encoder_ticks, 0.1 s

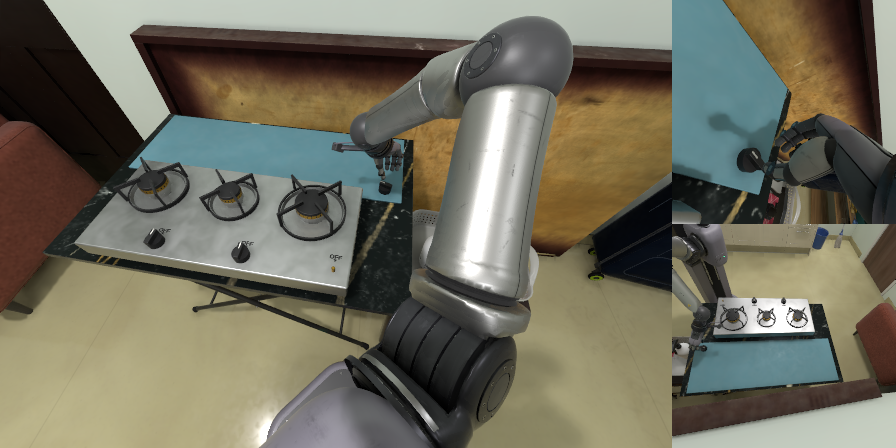R joints 149 41 -13 99 -92 -51 99, 421 -487 790, -21 -7 -98, 33 -94 0, 25, tips 13 20 105, 18 58 105, 4 59 105, -11 59 102. Torso joints 631. Base. Head -40 55. Camera 106 -49 1293, 44 -37 -82, -64 -77 0
3739,2518,1897,3178,1002,1469,3171,25,13,20,105,18,58,105,4,59,105,-11,59,102,631,0,0,2048,1593,2674

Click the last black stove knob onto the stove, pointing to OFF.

3732,2518,1898,3178,997,1473,3176,26,13,20,105,18,58,105,4,59,105,-11,58,102,631,0,0,2048,1594,2674
